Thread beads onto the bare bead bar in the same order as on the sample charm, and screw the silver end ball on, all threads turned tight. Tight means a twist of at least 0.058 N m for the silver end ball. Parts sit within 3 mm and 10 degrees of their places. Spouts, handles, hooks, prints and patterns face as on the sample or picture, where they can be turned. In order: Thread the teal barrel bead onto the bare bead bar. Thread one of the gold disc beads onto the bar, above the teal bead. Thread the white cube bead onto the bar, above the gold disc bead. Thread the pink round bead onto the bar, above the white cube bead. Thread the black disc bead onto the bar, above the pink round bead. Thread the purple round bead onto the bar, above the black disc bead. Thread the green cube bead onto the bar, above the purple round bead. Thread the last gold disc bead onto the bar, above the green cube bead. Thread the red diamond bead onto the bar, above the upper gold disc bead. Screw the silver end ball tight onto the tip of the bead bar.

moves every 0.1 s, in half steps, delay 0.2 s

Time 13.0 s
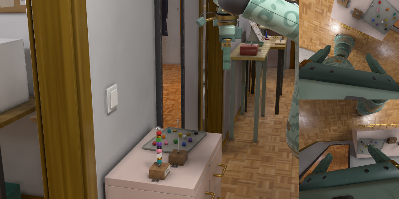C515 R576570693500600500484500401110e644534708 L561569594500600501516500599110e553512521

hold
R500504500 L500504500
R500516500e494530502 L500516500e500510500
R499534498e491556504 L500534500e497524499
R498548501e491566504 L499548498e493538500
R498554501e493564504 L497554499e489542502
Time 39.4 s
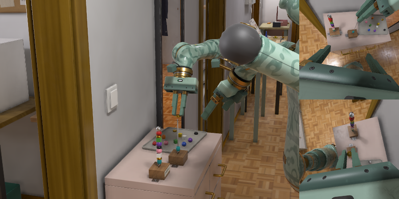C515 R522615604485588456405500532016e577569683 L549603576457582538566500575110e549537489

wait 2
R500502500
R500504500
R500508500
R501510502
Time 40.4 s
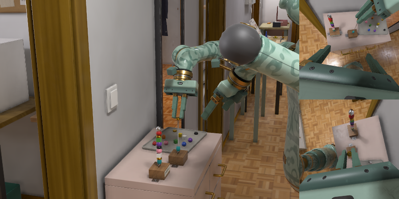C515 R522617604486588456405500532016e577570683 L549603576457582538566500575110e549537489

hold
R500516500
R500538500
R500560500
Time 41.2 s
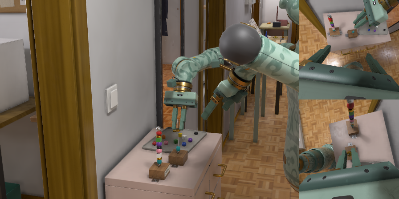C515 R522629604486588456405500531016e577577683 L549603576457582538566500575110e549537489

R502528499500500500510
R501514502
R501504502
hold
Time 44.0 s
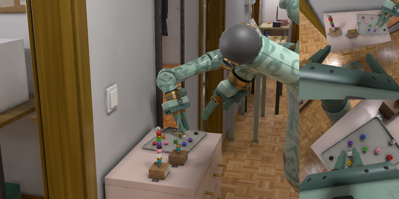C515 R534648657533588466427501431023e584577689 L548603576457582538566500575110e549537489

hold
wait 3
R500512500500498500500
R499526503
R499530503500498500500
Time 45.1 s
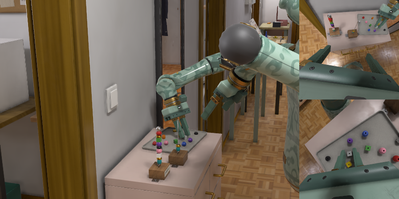C515 R533653658533588467428501430023e582580688 L548603576457582538566500575110e549537489

R500498500500500500487
hold
hold
hold
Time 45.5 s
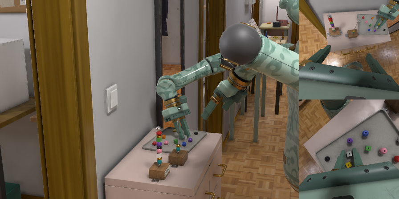C515 R533654658533588467428501430014e582581688 L549603576457582538566500575110e549537489

R503496501500500500495
R503478501
R501456497500504500500
R498438489500518500500
R497428481500530500500
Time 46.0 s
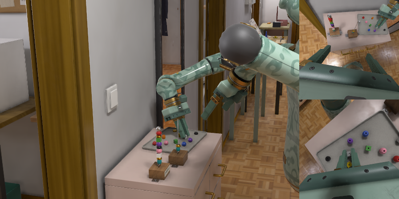C515 R534653658533588467428501431014e583580688 L548603576457582538566500575110e549537489

R493428468498536501500e523468521
R491432453497538499500
R490442442499538498500
R490448437500538500500
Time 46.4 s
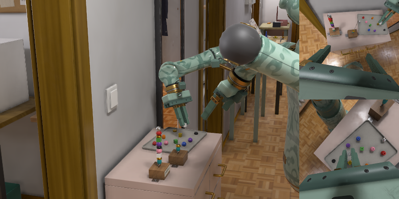C515 R533638654525589461416500445014e587573693 L549603576457582538566500575110e549537489

R487450434498538501500
R487450434498538501500
R487452434497538499500
R486452435497538499500
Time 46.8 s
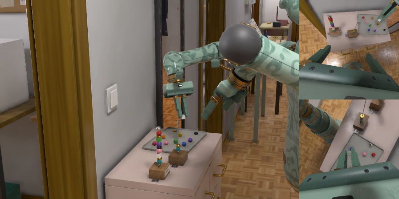C515 R530628642515589456405501468014e588570694 L548603576457582538566500575110e549537489

R486454432498538501500
R486458432500538500500
R487464427500540500500
R486476425498538501500
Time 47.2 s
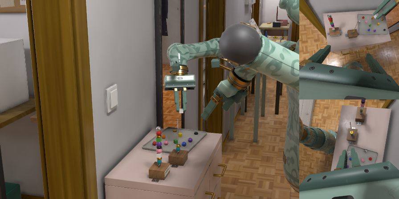C515 R527617626501588453400500499014e587568692 L549603576457582538566500575110e549537489

R486490428498532501500
R487504437499524498500
R493512457500514500500
R496516476
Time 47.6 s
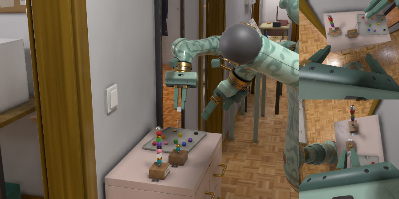C515 R524612613489588455403500523014e581566687 L549603576457582538566500575110e549537489

R501510490
R501504497
hold
hold
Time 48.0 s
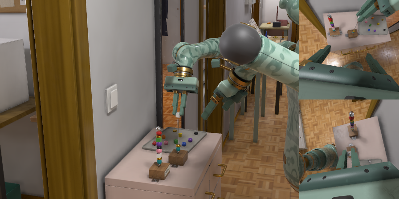C515 R522614604485589456405500532014e578567683 L549603576457582538566500575110e549537489

hold
R500500500
R500502500
R500506500
R502508499
R502510499
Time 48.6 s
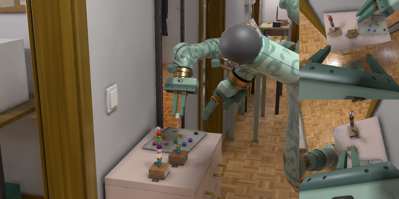C515 R522615604485589456405500532014e577568683 L549603576457582538566500575110e549537489

R502510499
hold
hold
hold
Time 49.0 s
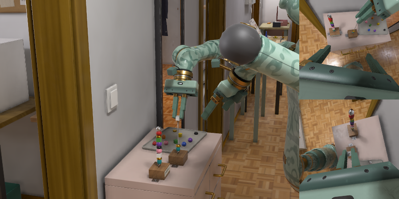C515 R522617604485589456405500532014e577569683 L549603576457582538566500575110e549537489

R501516502
R501534502
R500554500
R500568500
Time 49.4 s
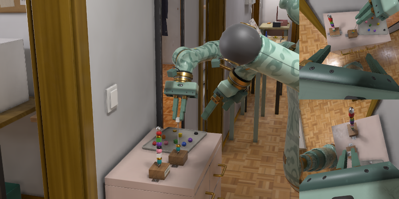C515 R522620604485589456405500532014e577570683 L549603576457582538566500575110e549537489

R502570499
R500562500
R500544500
R503528501500500500510
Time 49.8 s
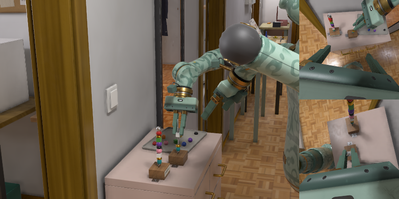C515 R522634604486589456405500532014e577577683 L549603576457582538566500575110e549537489

hold
hold
R500498500
R501500502
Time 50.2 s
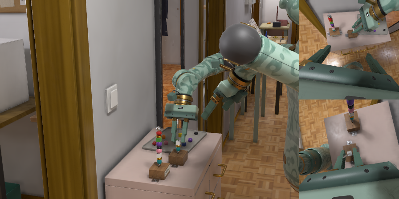C515 R522639604486588456405500532024e577580683 L549603576457582538566500575110e549537489

R506498516
R512494536500500500504
R510494563e533486536
R504496586
R487502593
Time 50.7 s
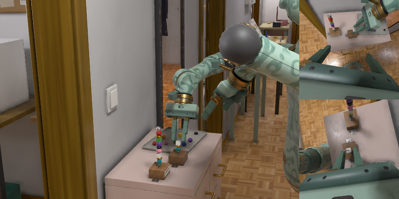C515 R523639608485588456405500532028e580580685 L548603576457582538566500575110e549537489

R470508592
R462514588
R462518583
R469528569
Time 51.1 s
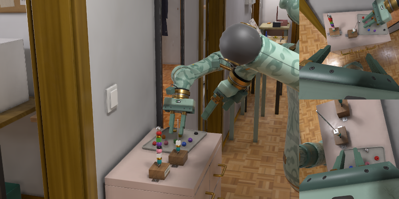C515 R521639627486588455405500532028e587579692 L549603576457582538566500575110e549537489

R477536552
R489532527
R496524508
R500512500
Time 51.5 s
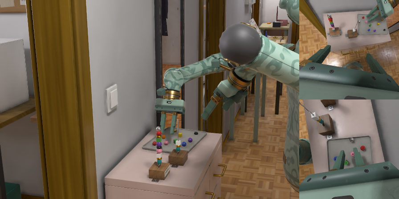C515 R514645642486588455405501531028e588581692 L549603576457582538566500575110e549537489

R502504499
hold
hold
R500514500
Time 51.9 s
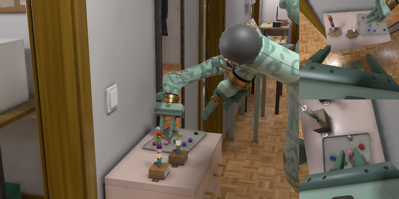C515 R513648643486588455405500532028e587583692 L549603576457582538566500575110e549537489

R500526500
R502528499
R500520500
R500512500
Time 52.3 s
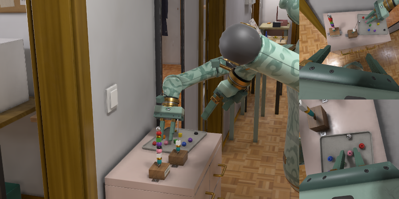C515 R513652643486588455405501531028e587584691 L549603576457582538566500575110e549537489

hold
hold
R502498499500500500487
hold
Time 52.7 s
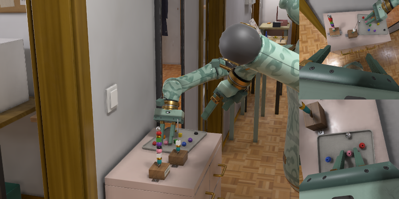C515 R513654643486588455405500532028e587586691 L549603576457582538566500575110e549537489

hold
R500498500500500500495
R500494500
R500476500
R502452499
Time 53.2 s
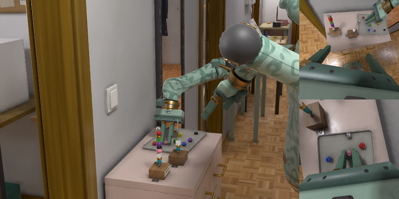C515 R513654643486588455405501532018e587586691 L549603576457582538566500575110e549537489

R504424488
R508404476
R512400456
R515406440
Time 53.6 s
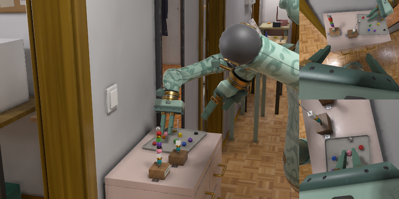C515 R513642641485588455405500532018e587581692 L549603576457582538566500575110e549537489

R518412430
R519418425
R519426417
R521438412e472464473
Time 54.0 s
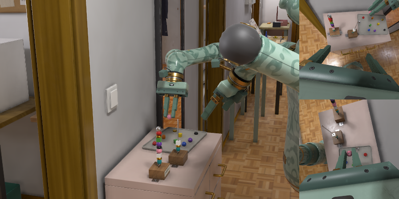C515 R517622628485589456405500532018e586572692 L549603576457582538566500575110e549537489

R522466413
R522494421
R514510445
R507516471
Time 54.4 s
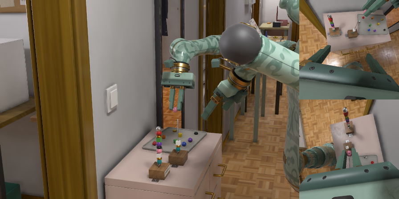C515 R520612612486589456405500532018e581565686 L549603576457582538566500575110e549537489

R504510488
hold
hold
hold
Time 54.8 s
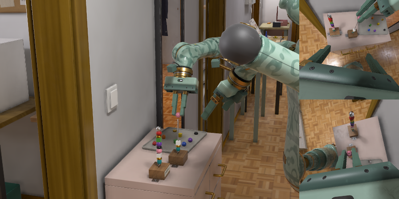C515 R522614604486588456405500532018e578567683 L549603576457582538566500575110e549537489

R500500500
R500502500
R500504500
R500508500
R500510500
R500510500
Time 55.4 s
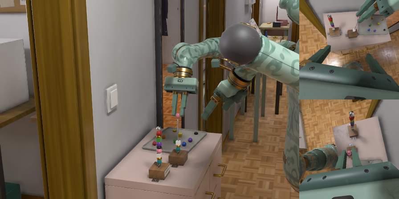C515 R522615604486588456405501532018e577567683 L549603576457582538566500575110e549537489

R500508500
hold
hold
hold
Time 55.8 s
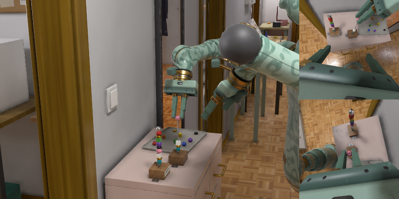C515 R522617604486588456405501532018e577568683 L549603576457582538566500575110e549537489

R502512499
R502528499
R503546501
R501560502
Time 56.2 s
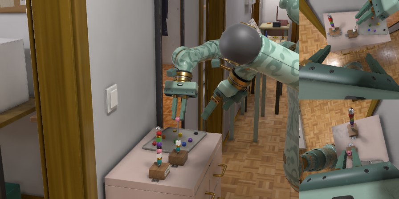C515 R522619604486588456405501532018e577569683 L549603576457582538566500575110e549537489

R500560500
R500550500
R502536499
R503522501500500500510
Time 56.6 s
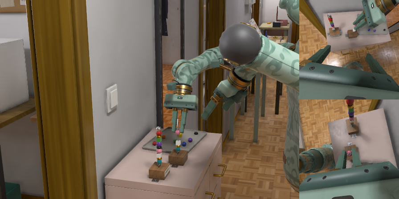C515 R522631604486588456405501531018e577575683 L549603576457582538566500575110e549537489

R500508500
R500502500
hold
R502498503
